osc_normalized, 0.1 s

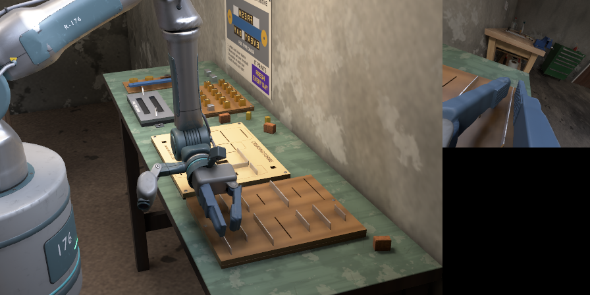R 461 45 40, 38 -87 -30, -91 -42 5, 13. Base. Camera 586 -912 651, -12 90 -42, 99 11 -3

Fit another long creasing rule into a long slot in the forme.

[0.001, -0.005, -0.027, -0.019, 0.011, 0.000, 0.71, 0.000, 0.000, 0.000]
